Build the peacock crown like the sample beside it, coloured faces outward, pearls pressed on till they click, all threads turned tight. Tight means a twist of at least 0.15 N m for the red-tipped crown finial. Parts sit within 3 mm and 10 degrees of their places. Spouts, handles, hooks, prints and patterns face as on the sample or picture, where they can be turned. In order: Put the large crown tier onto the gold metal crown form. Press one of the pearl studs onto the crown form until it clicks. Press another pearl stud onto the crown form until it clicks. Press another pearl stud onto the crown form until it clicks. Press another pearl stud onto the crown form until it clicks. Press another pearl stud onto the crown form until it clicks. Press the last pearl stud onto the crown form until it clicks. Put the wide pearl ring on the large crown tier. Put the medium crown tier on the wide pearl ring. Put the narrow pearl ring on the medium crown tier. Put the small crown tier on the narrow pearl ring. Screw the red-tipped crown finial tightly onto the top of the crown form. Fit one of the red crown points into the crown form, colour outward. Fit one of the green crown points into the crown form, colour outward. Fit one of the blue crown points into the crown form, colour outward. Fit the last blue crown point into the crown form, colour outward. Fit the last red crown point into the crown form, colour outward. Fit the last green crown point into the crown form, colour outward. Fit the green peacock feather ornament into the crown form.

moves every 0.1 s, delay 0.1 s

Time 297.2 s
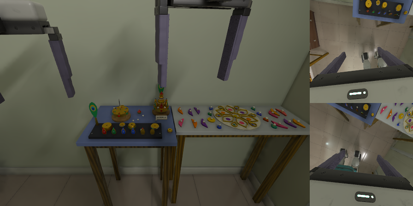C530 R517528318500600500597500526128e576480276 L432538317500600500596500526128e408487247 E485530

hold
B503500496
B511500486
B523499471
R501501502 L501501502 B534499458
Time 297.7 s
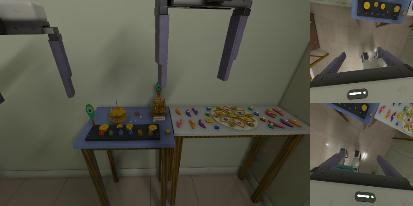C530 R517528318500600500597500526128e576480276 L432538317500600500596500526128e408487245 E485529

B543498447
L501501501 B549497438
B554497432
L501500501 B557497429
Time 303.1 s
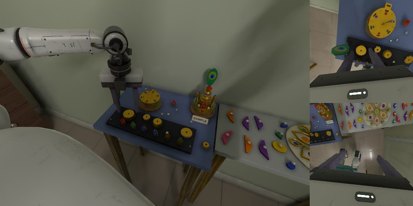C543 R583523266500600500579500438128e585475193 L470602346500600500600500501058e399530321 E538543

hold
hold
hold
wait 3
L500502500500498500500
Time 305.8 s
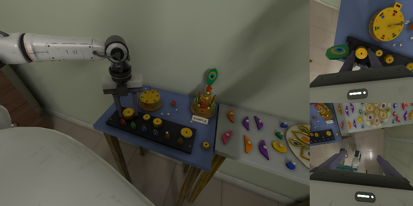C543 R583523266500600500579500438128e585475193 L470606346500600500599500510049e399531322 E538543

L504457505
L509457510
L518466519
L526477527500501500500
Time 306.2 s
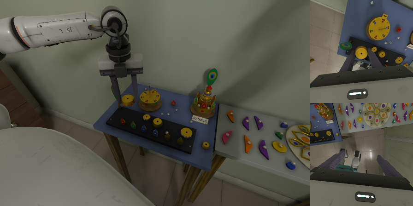C543 R583523266500600500579500438128e585475193 L472588348500600500599500510049e401527323 E538543

L531486531
L532490533501501500500
L528494530501502500500
L523497524
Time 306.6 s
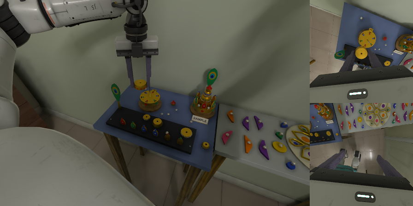C543 R583523266500600500579500438128e585475193 L484581361499600499600501509049e417519330 E538543

L514503515
L505508506
L500506502
hold
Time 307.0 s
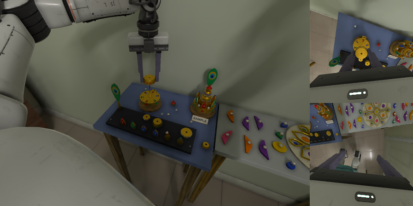C543 R583523266500600500579500438128e584475193 L491581368500600500600500508049e425518333 E538543

hold
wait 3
L500500499
hold
hold
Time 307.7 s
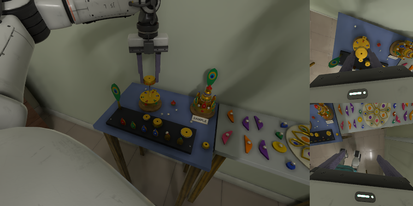C543 R583523266500600500579500438128e585475193 L491582368500600500600500508049e425519332 E538543

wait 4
L500503500
L500507500
L499511500
L500514500e498503500
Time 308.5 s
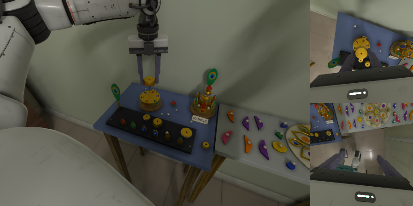C543 R583523266500600500579500438128e585475193 L491584368500600500600500508049e425519333 E538543

L500522500e498504500
L500528500
L500529500
L500526500
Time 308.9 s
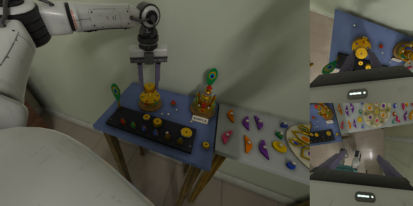C543 R583523266500600500579500438128e585475193 L491591368500600500600500508049e425521333 E538543

L500518500
L500511500
hold
hold
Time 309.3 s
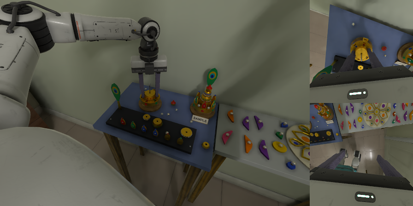C543 R583523266500600500579500438128e585475193 L491601368500600500600500508049e425525334 E538543

L500501500500500500510
L500501500500500500506
hold
hold
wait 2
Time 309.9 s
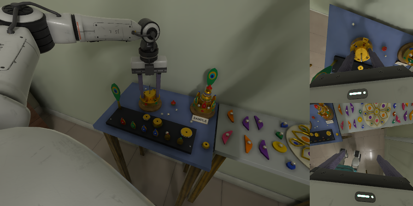C543 R583523266500600500579500438128e585475193 L491602368500600500600500508055e425525334 E538543

hold
hold
L500493500
L500484500
L500472500
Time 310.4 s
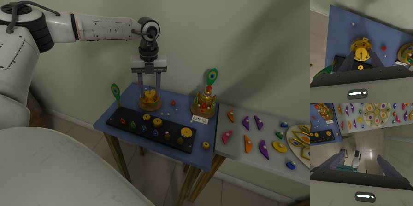C543 R583523266500600500579500438128e585475193 L491601368500600500600500508055e425524334 E538543

L499464503501500500464
L497468512501501500500e503487498
L494481523502502500500
L493504532503502500500
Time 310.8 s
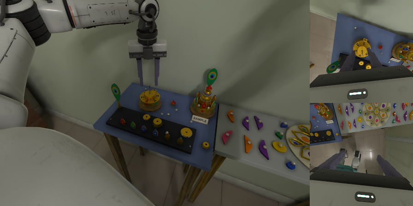C543 R583523266500600500579500438128e585475193 L490587370500600501600500507049e425520333 E538543

L492523536504503500500
L491532538504503501500
L491532536504502501500
L493531528503502500500
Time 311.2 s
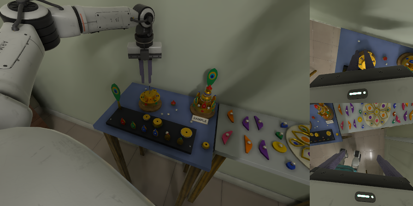C543 R583523266500600500579500438128e585475193 L486596387500600506600500503019e428523335 E538543

L495529520
L498522511502501500500
L500514504
L500507501
